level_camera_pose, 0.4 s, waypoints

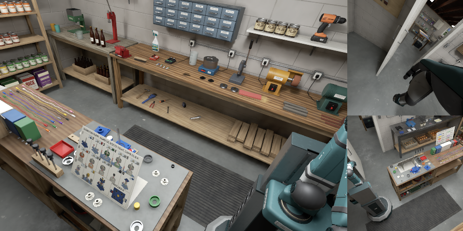R 412 676 51, 8 99 -7, -64 0 -76, 32, tips 15 14 124, 16 79 126, 6 43 74. Base. Camera 1008, 6 61 79, 100 -9 0
R603669263508599493436500424032t500500500i500500500m500500500 B500500500

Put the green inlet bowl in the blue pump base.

R603669263508599493435500424032m500501499 B515499418
